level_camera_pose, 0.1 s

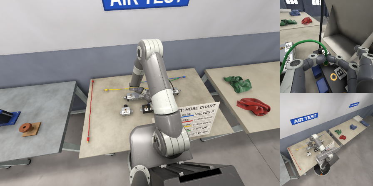R 195 764 394, 86 38 -34, -37 0 -93, 1, tips 0 -14 159, 30 96 175, 0 10 162, -30 96 176. Base. Camera 849, 0 84 54, 100 0 0
R549691348586538466463500407001t500500500i500500500m500500500r500500500 B500500500

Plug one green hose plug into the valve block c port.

R548691348586538466463500407014t500489500i500522486m500512498r500519489
